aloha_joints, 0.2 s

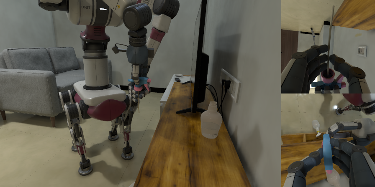R joints 124 -6 31 62 -15 -59 -113, 612 7 268, -33 18 -93, -71 60 36, 9, tips 0 -15 144, 23 12 146, 0 12 146, -23 12 146. L joints 108 -1 15 107 -24 79 -115, 578 26 188, 77 -52 -38, 56 83 0, 1, tips 0 11 146, 23 -8 146, 0 -7 146, -23 -6 147. Torso joints 97. Camera 1196 -312 404, -83 47 -28, 49 87 0
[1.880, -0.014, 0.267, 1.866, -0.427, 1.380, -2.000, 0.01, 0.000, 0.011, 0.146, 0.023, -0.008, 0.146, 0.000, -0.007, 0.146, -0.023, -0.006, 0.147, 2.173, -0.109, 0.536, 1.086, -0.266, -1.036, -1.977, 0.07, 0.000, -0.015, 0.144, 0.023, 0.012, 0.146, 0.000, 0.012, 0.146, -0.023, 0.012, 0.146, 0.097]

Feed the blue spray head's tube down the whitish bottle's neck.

[1.879, -0.014, 0.267, 1.866, -0.426, 1.381, -2.000, 0.05, 0.000, 0.015, 0.146, 0.023, -0.012, 0.146, 0.000, -0.011, 0.146, -0.023, -0.010, 0.147, 2.174, -0.109, 0.535, 1.087, -0.266, -1.036, -1.977, 0.00, 0.000, 0.007, 0.133, 0.023, 0.001, 0.142, 0.000, 0.001, 0.142, -0.023, 0.001, 0.142, 0.097]
